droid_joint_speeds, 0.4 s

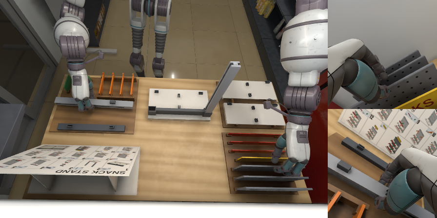R joints 40 20 -33 99 19 -78 23, 729 -70 913, 1 -1 -100, 98 22 1, 22, tips 22 36 153, 30 79 154, 5 79 154. L joints -66 126 27 58 79 3 51, 838 729 994, 32 6 -95, -92 -20 -32, 15, tips 22 -40 153, 30 -76 155, 6 -76 154. Torso joints 557. Base. Camera 1056 322 1639, -46 -7 -89, -23 97 4

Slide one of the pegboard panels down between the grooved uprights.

[0.20, 0.03, -0.13, 0.22, -0.10, -0.02, -0.23, 0.93, 0.000, 0.000, 0.000, 0.000, 0.000, 0.000, 0.000, 0.000, 0.000, 0.00, 0.00, 0.01, 0.00, 0.00, 0.00, -0.01, 0.88, 0.000, 0.000, 0.000, 0.000, 0.000, 0.000, 0.000, 0.000, 0.000, 0.000, 0.000, 0.000, 0.000]
